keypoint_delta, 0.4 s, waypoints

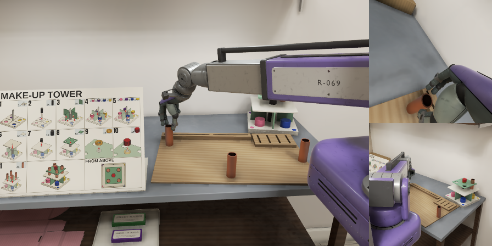R -59 449 1037, 0 100 0, -58 0 82, 40, tips 15 20 122, 23 75 123, 7 75 123, -9 32 79, -18 32 70. Base. Camera 538, 0 39 92, 100 1 0

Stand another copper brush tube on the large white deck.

R500513499493501511507501491t500507500i500493500m500493500r500500500l500500500
